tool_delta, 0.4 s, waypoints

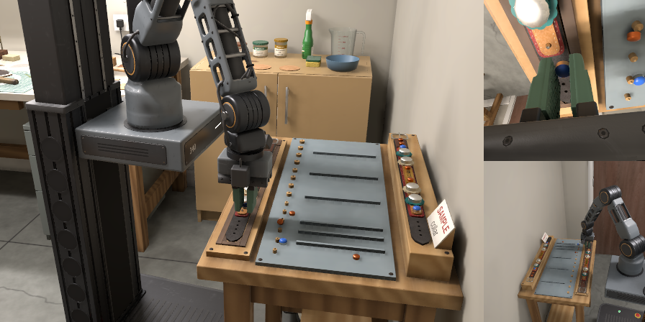R 4 484 886, 0 100 -1, 97 0 -24, 13. Base. Camera 528, 0 41 91, 100 1 0

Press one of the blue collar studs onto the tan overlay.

R515488508501500494493 B500500500
